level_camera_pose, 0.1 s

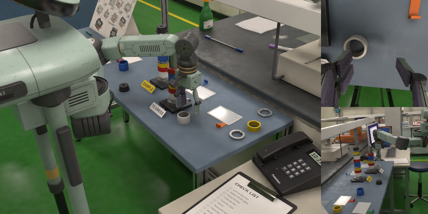R 63 753 1186, 1 100 -1, 64 -1 -77, 72. Base. Camera 843, -3 53 84, 100 6 0
R516688547501600499564499423072 B500500500

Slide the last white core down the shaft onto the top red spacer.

R512691554501600501565500424072
